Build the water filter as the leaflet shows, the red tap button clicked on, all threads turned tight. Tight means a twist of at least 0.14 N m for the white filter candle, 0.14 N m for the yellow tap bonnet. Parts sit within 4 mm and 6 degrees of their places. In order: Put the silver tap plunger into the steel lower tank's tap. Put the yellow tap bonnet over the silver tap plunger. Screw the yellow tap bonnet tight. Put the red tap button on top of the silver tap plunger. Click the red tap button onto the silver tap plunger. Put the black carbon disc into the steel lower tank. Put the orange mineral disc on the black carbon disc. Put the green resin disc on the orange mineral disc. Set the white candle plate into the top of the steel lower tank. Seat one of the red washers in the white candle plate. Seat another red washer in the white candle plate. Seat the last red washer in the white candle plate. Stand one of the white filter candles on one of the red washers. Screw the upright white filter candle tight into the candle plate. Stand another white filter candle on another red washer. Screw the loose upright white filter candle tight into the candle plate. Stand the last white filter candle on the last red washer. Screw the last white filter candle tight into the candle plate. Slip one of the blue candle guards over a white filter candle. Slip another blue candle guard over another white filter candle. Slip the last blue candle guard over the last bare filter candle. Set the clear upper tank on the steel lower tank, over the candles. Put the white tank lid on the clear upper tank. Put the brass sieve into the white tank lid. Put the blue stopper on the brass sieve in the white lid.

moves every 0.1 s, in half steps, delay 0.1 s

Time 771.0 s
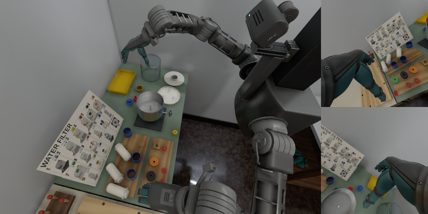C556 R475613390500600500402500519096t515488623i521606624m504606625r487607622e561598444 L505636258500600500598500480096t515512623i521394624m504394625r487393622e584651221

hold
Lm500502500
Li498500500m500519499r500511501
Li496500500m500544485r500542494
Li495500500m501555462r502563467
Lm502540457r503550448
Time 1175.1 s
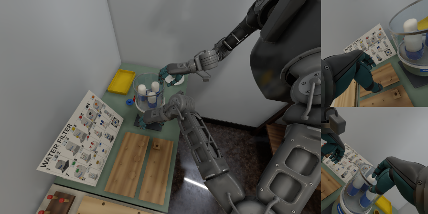C556 R511632375454589499411454495026t515526625i521567625m504567625r488567621e600633449 L497652329500600501599500489060t515491625i521416625m504416625r488415622e555600240

hold
B499501500
B490501500
B476500500
B460500500
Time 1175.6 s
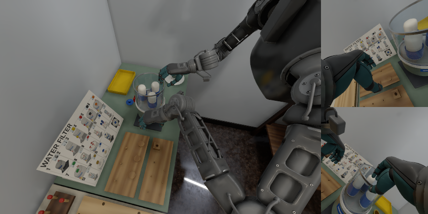C556 R512631374454589499411454495026t515526625i521567625m504567625r488567621e604633448 L498651328500600501599500489060t515491625i521416625m504416625r488415622e559600239

B449501499
B446502499
B451502500
B464501500
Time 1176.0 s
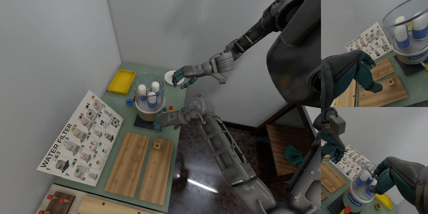C556 R533632370455589499411455495026t515526625i521567625m504567625r488567621e624633443 L519652324501600501599499488060t515491625i521416625m504416625r488415622e580600235

B481500500
L493498502500500500500
hold
hold
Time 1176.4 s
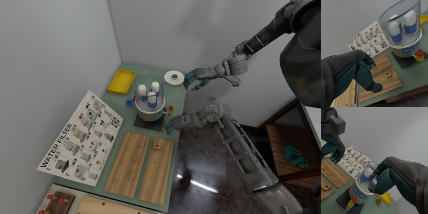C556 R540632368454589499411454495026t515526625i521567625m504567625r488567621e629633442 L526652323500600501599500489060t515491625i521416625m504416625r488415622e584600234

hold
hold
hold
R500498517501506498500t500492500i500508500m500508500r500509500
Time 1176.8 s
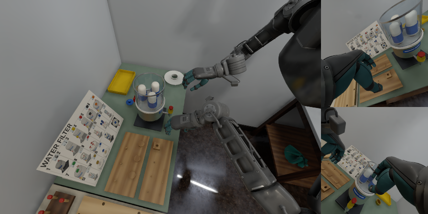C556 R539632369454589499411454495026t515526625i521567625m504567625r488567621e629633443 L525652323501600501599499489060t515491625i521416625m504416625r488415622e584600234

R500498539500514496500t500480500i500520500m500520500r500517501
R499512564500524494500t500477500i500522500m500522500r500523500
R496528580499532491500
R497540589499536491500e528498517
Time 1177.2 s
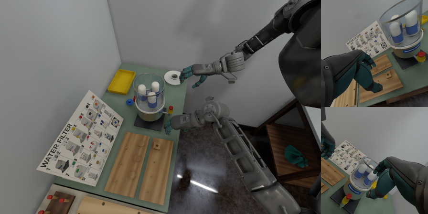C556 R539634380459591506410458509070t515504625i521589625m504589626r488589622e633633444 L525652323501600501599499488060t515491625i521416625m504416625r488415622e584600234

R497540589499538491500e526498517
R498542587499538491500e524500509
R497544585497538490500e521502502
R496546582497538490500e517502500
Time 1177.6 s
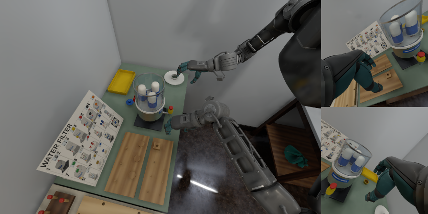C556 R539643399467593514413464534074t515502625i521591625m504591625r488592622e638633447 L525652322501600501599499489060t515491625i521416625m504416625r488415622e584600234

R496546580495538490500e512502496
R498544577495538491500e510504495
R499546575495538491500e507504492
R497546574495538491500e504504491
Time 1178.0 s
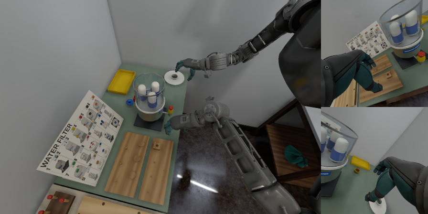C556 R539651413476596518422471555074t515502625i521591625m504591625r488592622e640634446 L525652323501600501599499489060t515491625i521416625m504416625r488415622e584600234

R497546574494538493500e500504489
R497546574494538493500e498504489
R499548575494538493500e496504488
R497548574493538495500e492504488
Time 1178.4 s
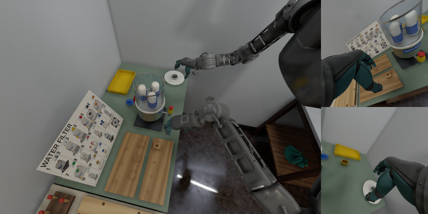C556 R539661429487597518438477575074t515502625i521591625m504591625r488592622e640634444 L526652323501600501599499489060t515491625i521416625m504416625r488415622e584600234

R497550574491538494500e490504487
R497550574491538494500e485504488
R498552572491538496500e483502489
R498554572493538497500
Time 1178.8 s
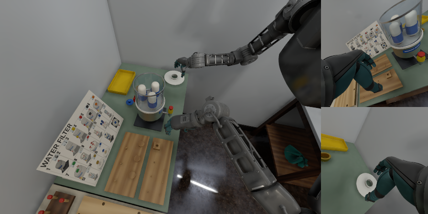C556 R538672444495599515460484590074t515502625i521591625m504591625r488592622e638635442 L525652323501600501599499489060t515491625i521416625m504416625r488415622e584600234

R499556573493538497500
R499560573492538499500
R499562575491538501500
R499568573489538500500
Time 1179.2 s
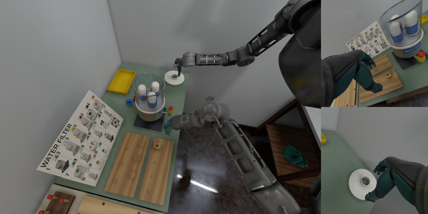C556 R538685461500600508490492599074t515502625i521591625m504591625r488592622e632635439 L525652323501600501599500489060t515491625i521416625m504416625r488415622e584600234

R498572570489536500500
R498572559491534501500
R501568548494530500500
R502558529496522500500
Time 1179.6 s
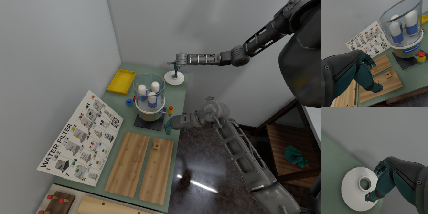C556 R538700473502600501514498599074t515502625i521591625m504591625r488592622e623633437 L525652323501600501599500489060t515491625i521416625m504416625r488415622e584600234

R500542515497514501500
R500522504
hold
R500500500
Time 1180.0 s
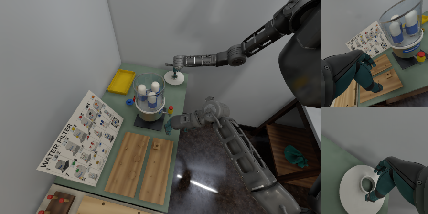C556 R538706475501600500521500598074t515502625i521591625m504591625r488592622e620633436 L525652323501600501599499489060t515491625i521416625m504416625r488415622e584600234

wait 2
R500500500500502500500
R496504500
R491512501
R489522500
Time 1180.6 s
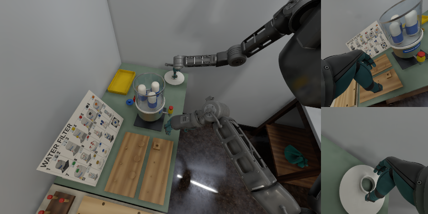C556 R538706475501600500521500598074t515502625i521591625m504591625r488592622e619632436 L526652323501600501599499489060t515491625i521416625m504416625r488415622e584600234

R494532500
R498532499
R500522500
R500512500
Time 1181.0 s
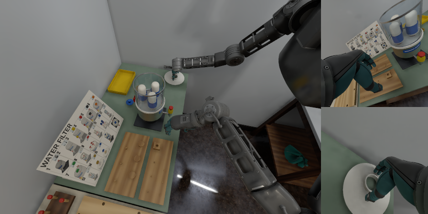C556 R536712475501600500521500598074t515502625i521591625m504591625r488592622e615631435 L525652323501600501599499489060t515491625i521416625m504416625r488415622e584600234

R500504500499500502500
hold
hold
Rt500511500i500488500m500488500r500488500
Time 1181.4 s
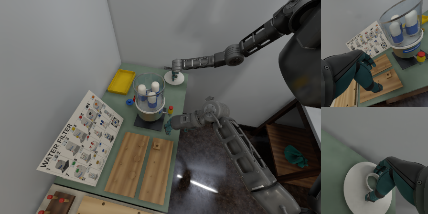C556 R537713475500600500521500598074t515502625i521591625m504591625r488592622e615631435 L525652323501600501599499489060t515491625i521416625m504416625r488415622e584600234

hold
Rt500510500i500489500m500489500r500488500
Rt500502500i500502500r500495500
Rt500504500i500498500m500499500r500496500
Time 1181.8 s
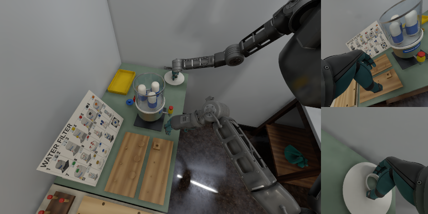C556 R537713475500600500521500598055t515510625i521580625m504580626r488579622e615631435 L525652323501600501599499489060t515491625i521416625m504416625r488415622e584600234

Rt500511499i500494499m500498499
Rt500517498i500490499m501496499
hold
Rt501517498i500488499m500492499r500497500
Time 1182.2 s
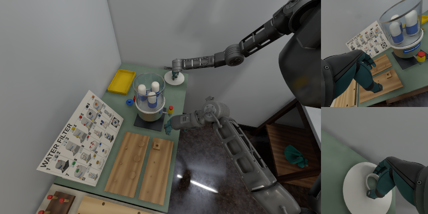C556 R537713475500600500521500598053t515512625i521580625m504581626r488576622e615631435 L525652323501600501599499489060t515491625i521416625m504416625r488415622e584600234

hold
Rt501517498
hold
hold
R500476500500496500500
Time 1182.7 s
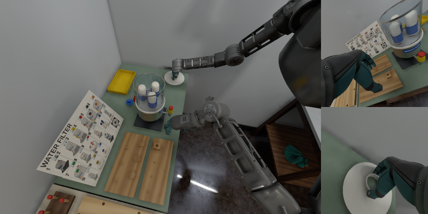C556 R537713475500600500521500598053t515512625i521579625m504580626r488573622e615631435 L525652323501600501599499489060t515491625i521416625m504416625r488415622e584600234

R499450497500490500500e532508517
R496422494500480500500
R494404489500470500500
R487394478500464500500
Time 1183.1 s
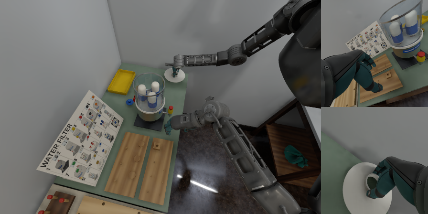C556 R536702474500600500512500599053t515512625i521579626m504580626r488573622e620632437 L525652323501600501599499488060t515491625i521416625m504416625r488415622e584600234

R485394468500464500500
R480396462500462500500
R478400457500462500500e513494527
R477406454500462500500
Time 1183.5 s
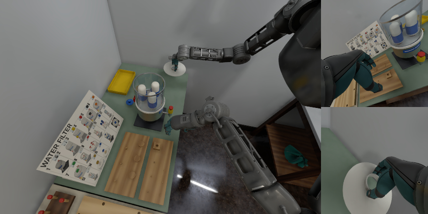C556 R532678466500600500481500598053t515512625i521579626m504580626r488573622e629633443 L525652322501600501599499488060t515491625i521416625m504416625r488415622e584600234

R474410451500462500500
R472416446500460500500
R472418444500460500500
R472422444500462500500
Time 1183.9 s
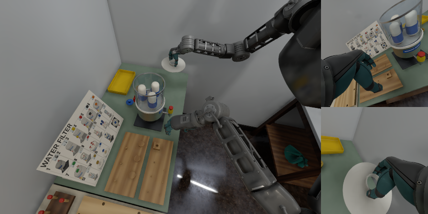C556 R528662457500600501458499591053t515512625i521579626m504580626r488573622e628632446 L525652322501600501599499489060t515491625i521416625m504416625r488415622e584600234

R471424442500462500500
R468428438498462499500
R468430438498462499500e461482506
R467432436500462500500
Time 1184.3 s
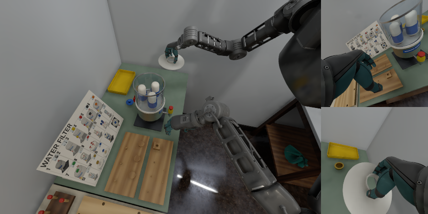C556 R521645443501600500432500574053t515512625i521579626m504580626r488573622e620629447 L525652322501600501599499489060t515491625i521416625m504416625r488415622e584600234

R467434436500460500500
R467438431500460500500
R465440430500462500500
R464442428500462500500
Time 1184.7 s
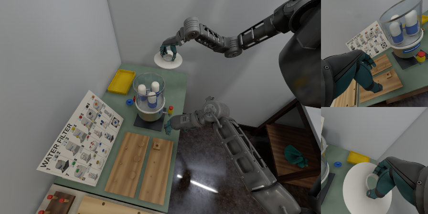C556 R514632429501600501415500552053t515512625i521579626m504580626r488573622e611625446 L526652323501600501599499489060t515491625i521416625m504416625r488415622e584600234

R463442425500462500500
R463446423499462502500
R462450421497460501500
R459454417498460499500
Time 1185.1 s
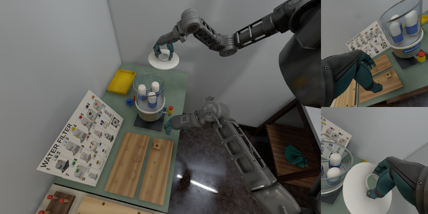C556 R506621413500600501404500526053t515512625i521579626m504580626r488573622e600620441 L526652323501600501599499489060t515491625i521416625m504416625r488415622e584600234

R457456412500462500500e442456484
R455462407500462500500e442448494
R455472407499462502500e444440502
R456492405499462502500e449440499
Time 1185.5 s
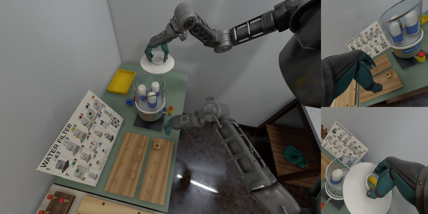C556 R497614394500600501400500499053t515512625i521579626m504580626r488573622e587609438 L525652323501600501599499489060t515491625i521416625m504416625r488415622e584600234

R456514410500464500500e461456485
R466540429498468499500e480484475
R478558451497474501500
R490558477497482501500
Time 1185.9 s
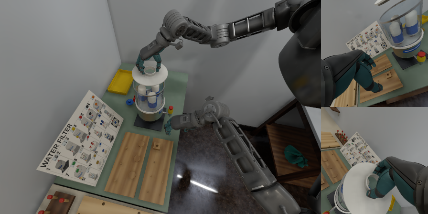C556 R490620379500600501403500476053t515512625i521579626m504580626r488573622e582604435 L525652322501600501599500489060t515491625i521416625m504416625r488415622e584600234

R495546491500486500500
R496524499
hold
Rt502518498i499489499m501492498
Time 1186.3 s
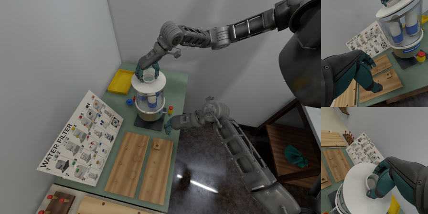C556 R490626378500600501405500470053t515512625i521579626m504580626r488573622e583606434 L525652323501600501599499489060t515491625i521416625m504416625r488415622e584600234

hold
hold
R503502499498500499500
R505508498
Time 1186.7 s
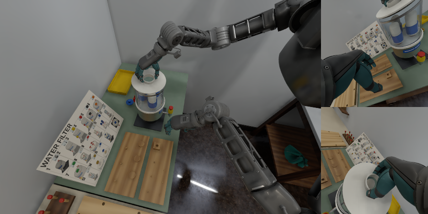C556 R490626378500600501405500470053t516512625i521579626m504579626r488573622e583606434 L525652323501600501599499489060t515491625i521416625m504416625r488415622e584600234

R503512497498500499500
R501512498
R500510500
R500510500
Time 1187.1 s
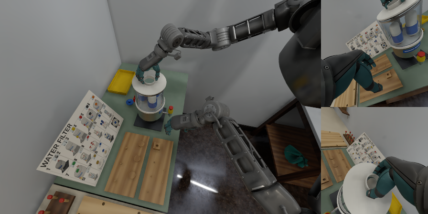C556 R490629377501600500405500470053t516512625i521579626m504579626r488573622e584607434 L525652323501600501599499489060t515491625i521416625m504416625r488415622e584600234

R500512500
R500510500
R500506500
hold
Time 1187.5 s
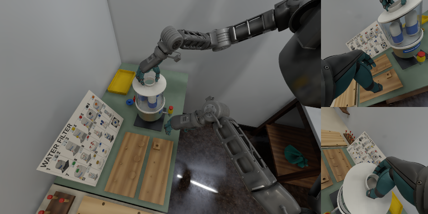C556 R490631377501600500405500470053t516512625i521579626m504579626r488573622e585608434 L525652323501600501599499489060t515491625i521416625m504416625r488415622e584600234

hold
Rt500509499i499494499m500496499
Rt501500500i500499500m500499500
Rt500498500i500502500m500502500r500502500
Rt500496500i500504500m500505500r500505500
R500502500t499493500i500509500m500509500r500514500
Rt499494500r500514500
Rt499498500m500504500
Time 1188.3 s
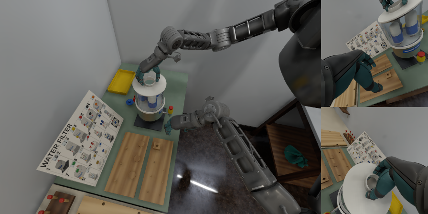C556 R490631377501600500405500470066t516505625i521586626m504587626r488583622e585608434 L525652323501600501599499489060t515491625i521416625m504416625r488415622e584600234

Rt499501500i500501500
hold
hold
R500480500
R500460500
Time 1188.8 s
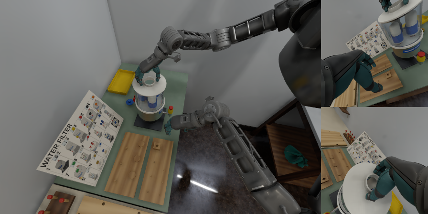C556 R490630378501600500405501470069t515505625i521589626m504589626r488589622e585608434 L526652323501600501599499489060t515491625i521416625m504416625r488415622e584600234

R498454499
R500466500
R500482500
hold
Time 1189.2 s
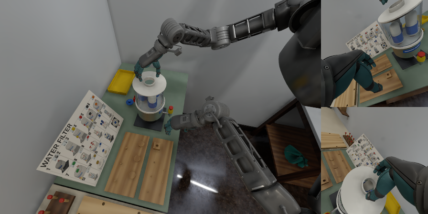C556 R490623377500600500405500470069t515505625i521589626m504589626r488589622e583605434 L525652323501600501599499489060t515491625i521416625m504416625r488415622e584600234

hold
hold
B505500500
B517500500
B532499500
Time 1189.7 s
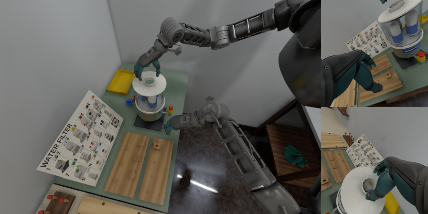C556 R488623378501600500405501470069t515505625i521589626m504589626r488589622e580605434 L524652323501600501599499489060t515491625i521416625m504416625r488415622e582600234

R493496502500500500500 B546499500
B553499500
B552499500
B543499500
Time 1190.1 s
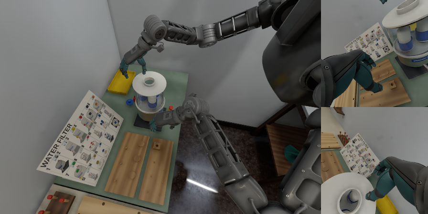C556 R468622382501600500405500470069t515505625i521589626m504589626r488589622e561605439 L503652327500600501599500489060t515491625i521416625m504416625r488415622e562600239

B528499500
hold
hold
hold
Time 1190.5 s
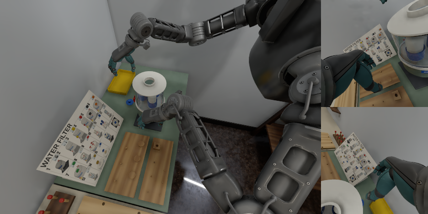C556 R461623384501600500405501470069t515505625i521589626m504589626r488589622e553605440 L496652329501600501599499489060t515491625i521416625m504416625r488415622e555600240

hold
hold
hold
R502500518500504500500t500498500i500503500m500503500r500503500
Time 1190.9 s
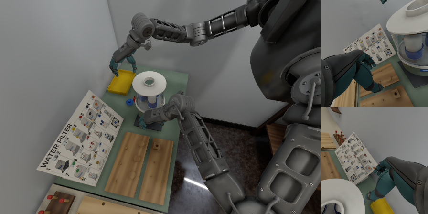C556 R461623384501600500405501470069t515505625i521589626m504589626r488589622e554605440 L497652329501600501599499489060t515491625i521416625m504416625r488415622e556600240

R504502538500508500500
R507518565500512500500
R509538581500516500500
R508554589500522500500
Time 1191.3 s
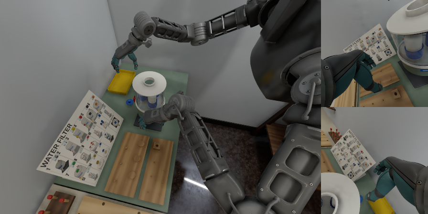C556 R462625393501600500403501476073t515503625i521591626m504591626r488592622e556606444 L497652329501600501599499488060t515491625i521416625m504416625r488415622e555600240

R509562587500524500500
R508570585501524498500
R508574578501524498500
R507578576502524501500
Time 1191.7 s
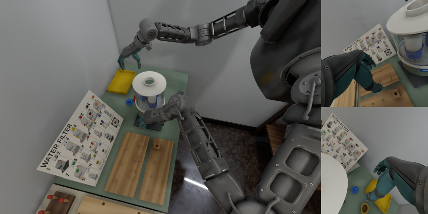C556 R464638411501600500400501492073t515503625i521591626m504591626r488592622e565612452 L497652329501600501599499489060t515491625i521416625m504416625r488415622e555600240

R508584572502524501500
R509588566500524500500
R507590559500526500500
R506594552500526500500
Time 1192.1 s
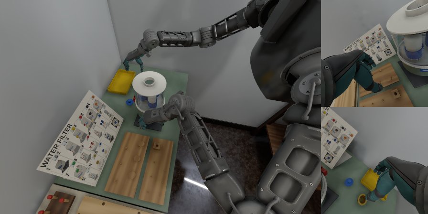C556 R466658427501600500401501512073t515503625i521591626m504591626r488592622e574618456 L497652329501600501599499489060t515491625i521416625m504416625r488415622e555600240

R505598547502524501500e517516494
R504600540502524501500
R503602536500524500500
R504604527500524500500
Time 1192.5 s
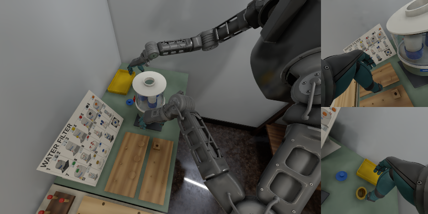C556 R466678436501600500404501530073t515503625i521591626m504591626r488592622e577622453 L497652329501600501599499489060t515491625i521416625m504416625r488415622e555600240

R504604523502522501500
R503594514502518501500
R502582507500516500500
R500562504500512500500
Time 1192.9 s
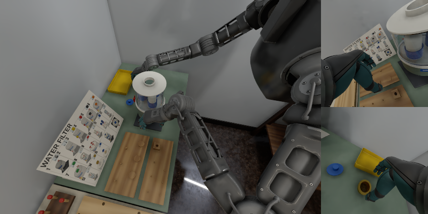C556 R467698439501600500409501543073t515503625i521591626m504591626r488592622e575624445 L497652329501600501599499489060t515491625i521416625m504416625r488415622e555600240

R499544502500508500500
R499522502
hold
hold
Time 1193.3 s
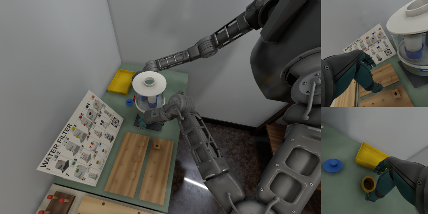C556 R467704439501600500411501546073t515503625i521591626m504591626r488592622e573623441 L497652329501600501599499489060t515491625i521416625m504416625r488415622e555600240

hold
R498508499
R497520497502500501500
R495534496
R497542497
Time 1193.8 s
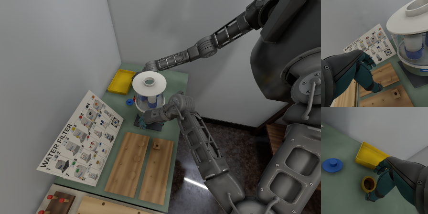C556 R467706439501600501411501546073t515503625i521591626m504591626r488592622e572623440 L497652329501600501599499489060t515491625i521416625m504416625r488415622e555600240

R500532500
R500518500
R502508501
hold
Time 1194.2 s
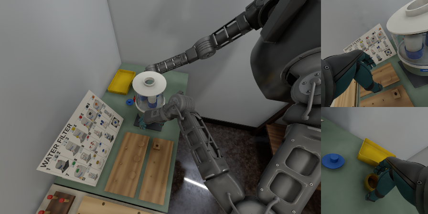C556 R467712439501600501411500546073t515503625i521591626m504591626r488592622e568621436 L497652329501600501599499489060t515491625i521416625m504416625r488415622e555600240

R500500500
Rt500504500i500496500m500494500r500494500
Rt500510500i500490500m500488500r500488500
Rt500510500i500490500m500488500r500488500
